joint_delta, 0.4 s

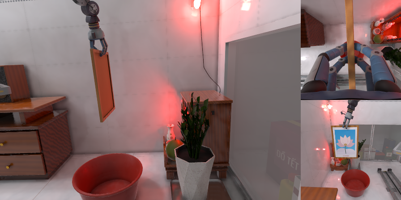R joints -8 28 100 18 36 45, 923 131 921, 26 22 -94, 64 -77 0, 9, tips 19 -12 145, 18 13 146, -18 6 145, -18 -6 146. Torso joints 326. Base. Camera 303 -871 862, 70 67 -22, 68 -73 -6

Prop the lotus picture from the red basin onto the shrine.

R463531327447628599491t501530481i500456467m500466477r500536475 B500500500
